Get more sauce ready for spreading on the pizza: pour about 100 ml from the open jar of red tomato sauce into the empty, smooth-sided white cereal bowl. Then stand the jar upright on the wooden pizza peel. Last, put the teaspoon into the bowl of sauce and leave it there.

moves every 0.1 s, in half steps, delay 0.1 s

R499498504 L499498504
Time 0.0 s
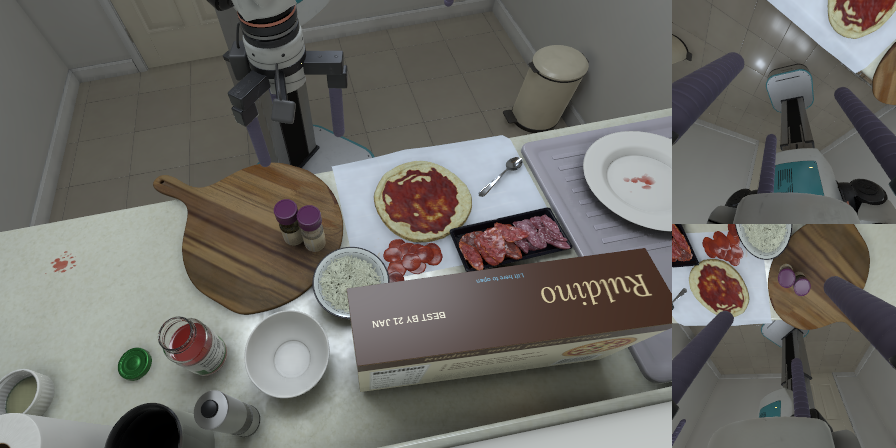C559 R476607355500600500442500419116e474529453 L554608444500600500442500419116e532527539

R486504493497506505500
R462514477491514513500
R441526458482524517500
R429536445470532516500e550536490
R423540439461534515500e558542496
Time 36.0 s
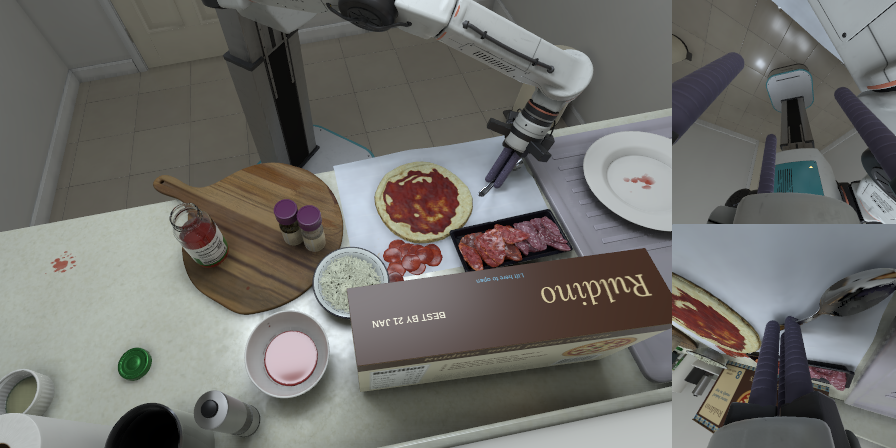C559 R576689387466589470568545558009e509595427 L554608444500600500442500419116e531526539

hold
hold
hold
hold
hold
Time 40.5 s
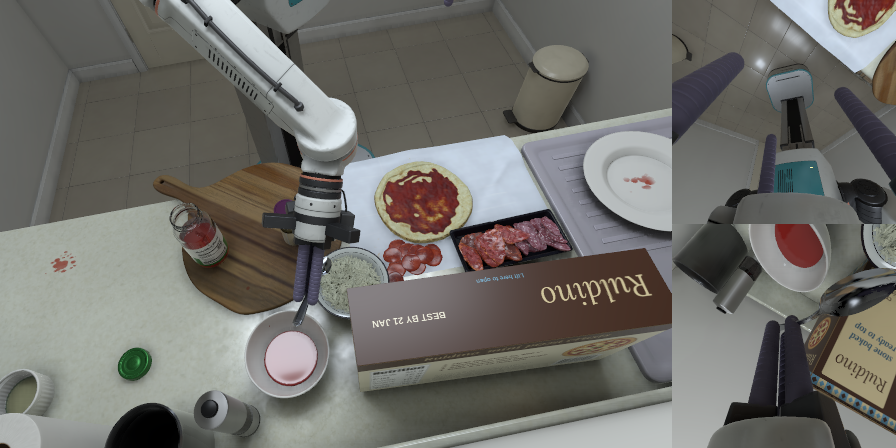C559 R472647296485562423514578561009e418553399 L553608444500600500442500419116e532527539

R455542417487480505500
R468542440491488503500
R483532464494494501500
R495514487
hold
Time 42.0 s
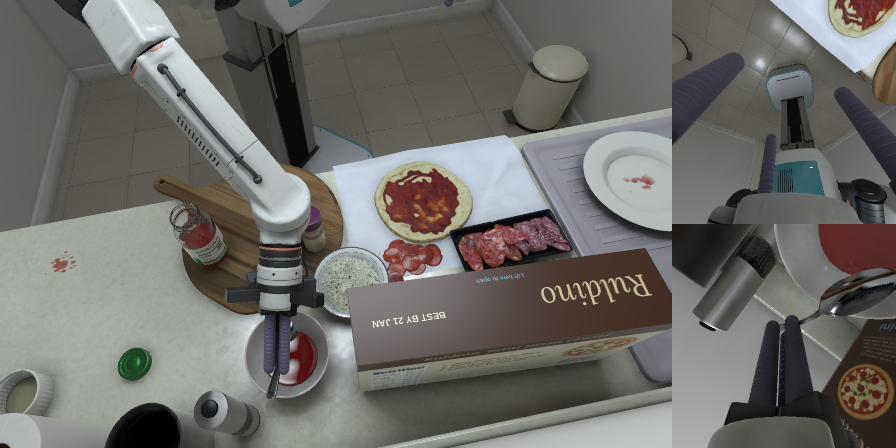C559 R465657281492556418505583556009e415564393 L554608444500600500442500419116e532527539

hold
hold
hold
hold
hold
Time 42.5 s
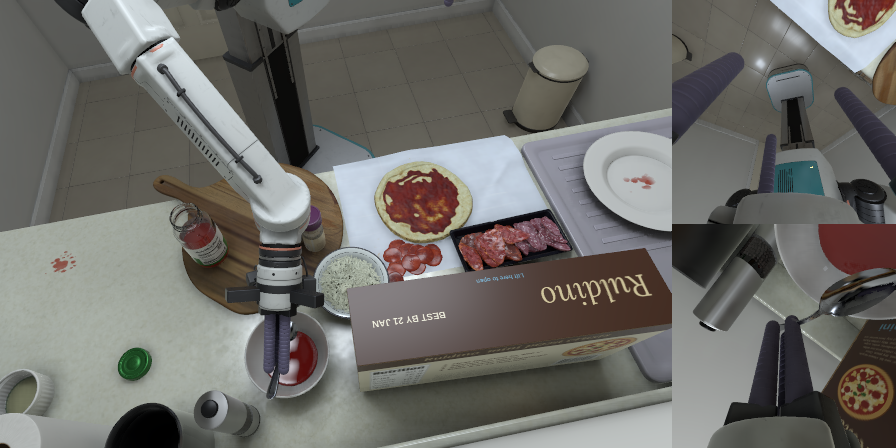C559 R465657281492556418505583556009e415564393 L554608444500600500442500419116e532527539

hold
hold
hold
hold
hold
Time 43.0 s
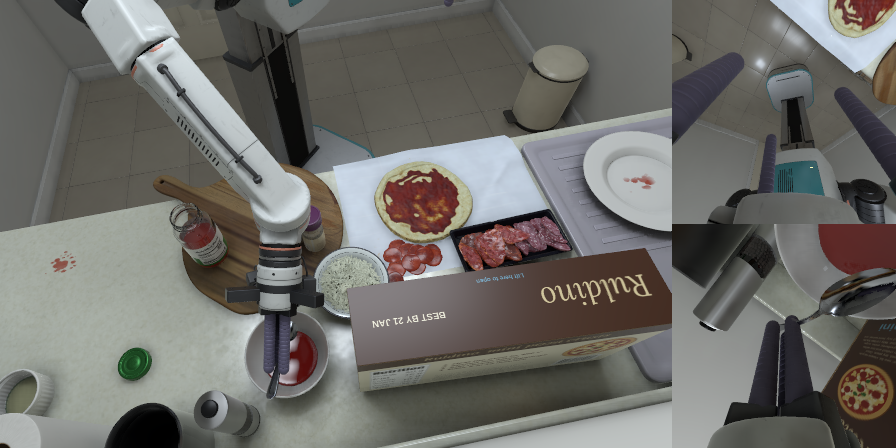C559 R465657281492556418505583556009e415564393 L554608444500600500442500419116e532527539

hold
hold
hold
hold
hold
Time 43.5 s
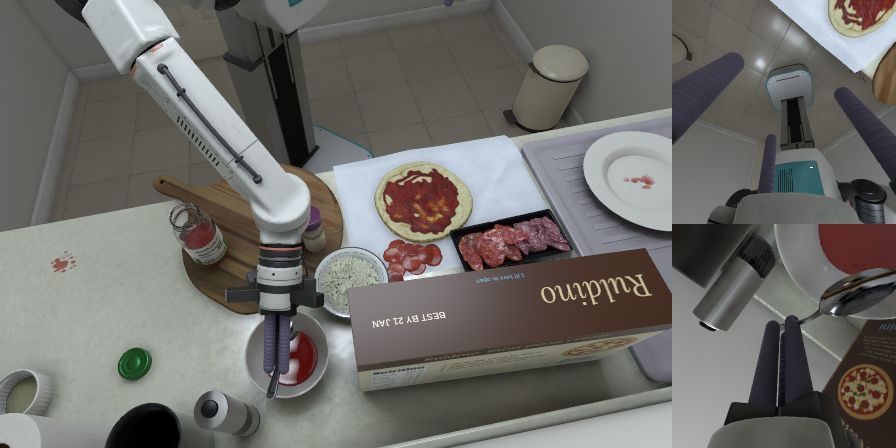C559 R465657281492556418505583556009e415564393 L554608444500600500442500419116e532527539

hold
hold
hold
hold
hold
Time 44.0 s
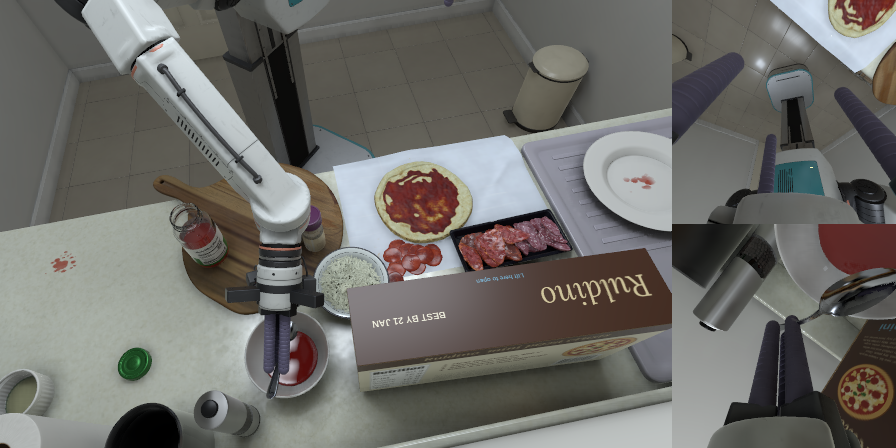C559 R465657281492556418505583556009e415564393 L554608444500600500442500419116e532527539

hold
hold
hold
hold
hold
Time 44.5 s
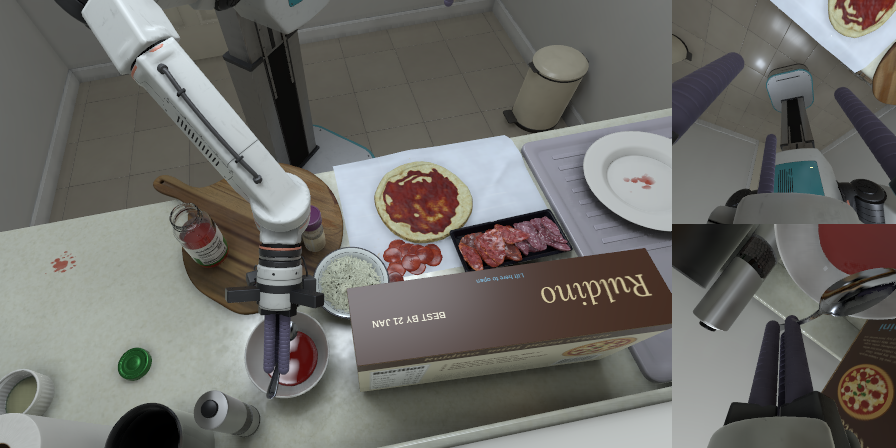C559 R465657281492556418505583556009e415564393 L554608444500600500442500419116e532527539

hold
hold
hold
hold
hold
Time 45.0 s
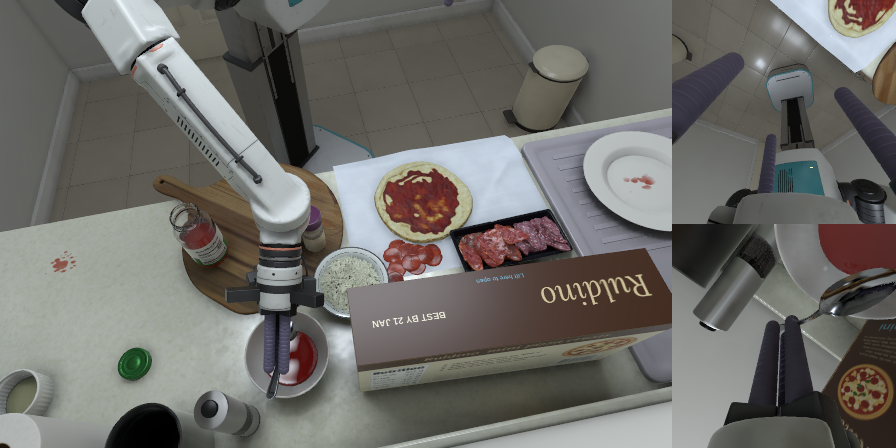C559 R465657281492556418505583556009e415564393 L554608444500600500442500419116e532527539

hold
hold
hold
hold
hold
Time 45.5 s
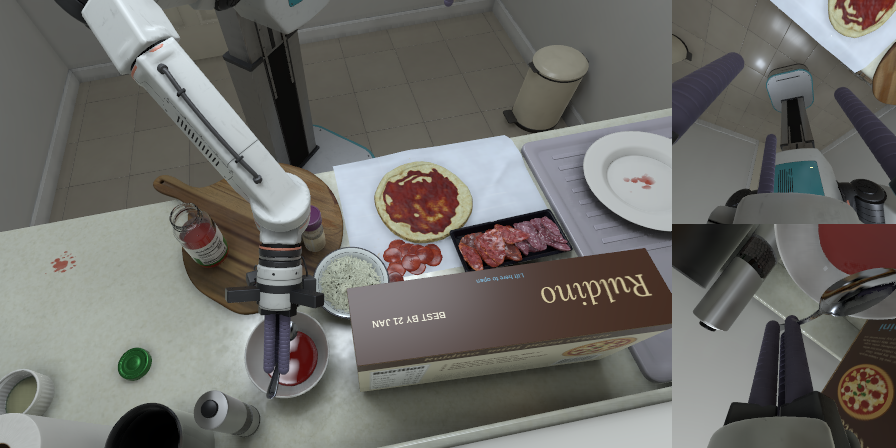C559 R465657281492556418505583556009e415564393 L554608444500600500442500419116e532527539

hold
hold
hold
hold
hold
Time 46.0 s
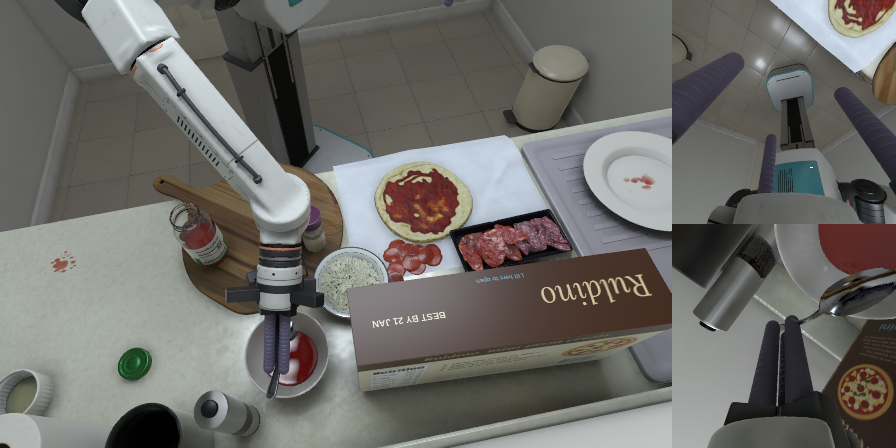C559 R465657281492556418505583556009e415564393 L554608444500600500442500419116e532527539

hold
hold
hold
hold
hold
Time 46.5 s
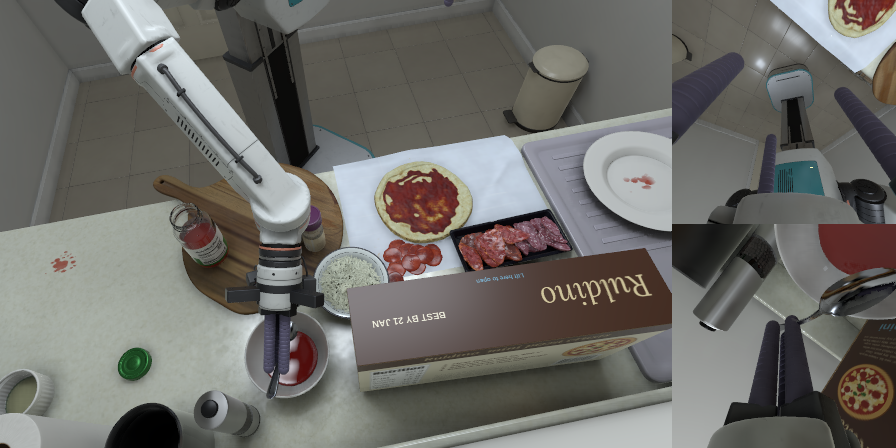C559 R465657281492556418505583556009e415564393 L554608444500600500442500419116e532527539

hold
hold
hold
hold
hold
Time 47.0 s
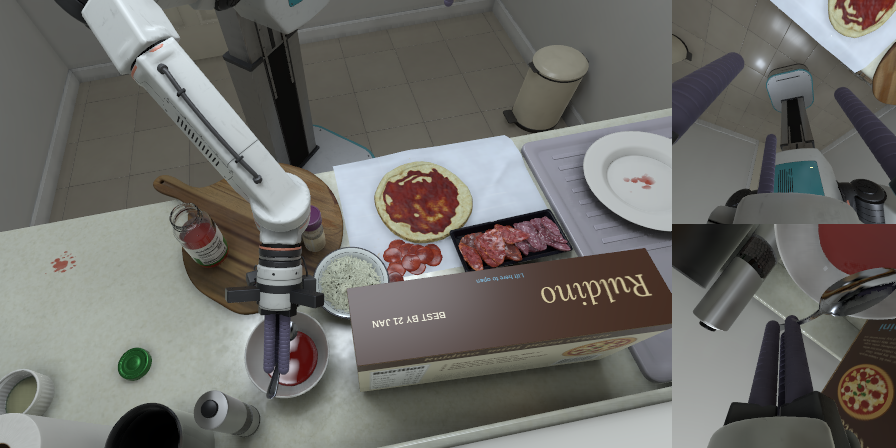C559 R465657281492556418505583556009e415564393 L554608444500600500442500419116e532527539

hold
hold
hold
hold
hold
